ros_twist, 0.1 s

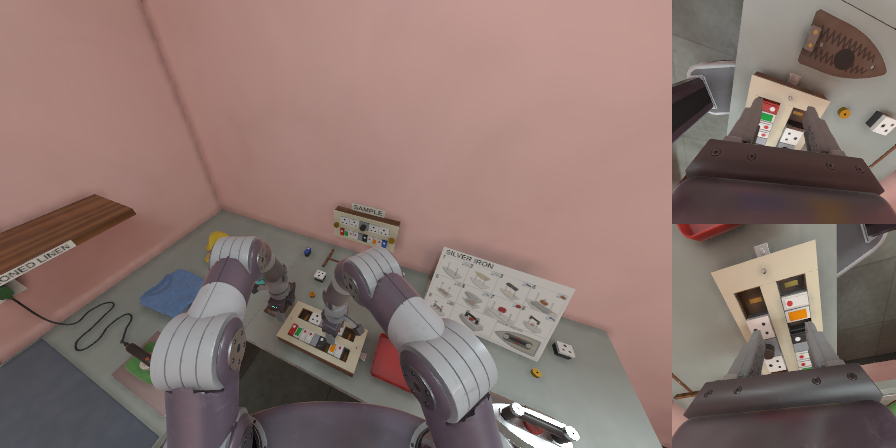R 392 13 122, 0 1 -100, -90 44 0, 58. L 466 203 128, 1 0 -100, 97 -24 1, 58. Base. Camera 26 3 914, 77 2 -63, 2 -100 0

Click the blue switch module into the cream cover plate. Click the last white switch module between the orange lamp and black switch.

right_twist: {linear: {x: 0.047, y: -0.254, z: 0.022}, angular: {x: -0.05, y: -0.01, z: -0.21}}
right_gripper: {position: 0.058}
left_twist: {linear: {x: 0.026, y: 0.010, z: 0.012}, angular: {x: -0.02, y: 0.01, z: 0.11}}
left_gripper: {position: 0.058}
cmd_vel: {linear: {x: 0.000, y: 0.000}, angular: {z: 0.00}}
